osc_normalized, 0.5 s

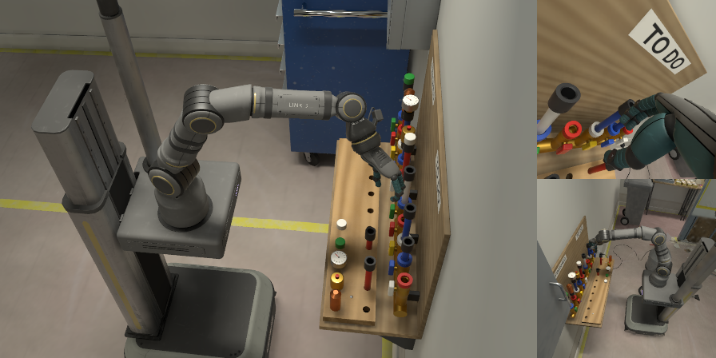R 581 -43 290, 6 -5 -100, 72 -69 7, 41, tips 13 13 105, 20 66 105, 5 66 106. Base. Camera 516 -925 1348, -15 64 -76, 99 15 -7

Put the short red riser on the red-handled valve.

[-0.109, 0.083, -0.718, -0.011, 0.006, 0.031, 0.00, 0.000, 0.000, 0.000, 0.000, 0.000, 0.000, 0.000, 0.000, 0.000, 0.000, 0.000, 0.000]
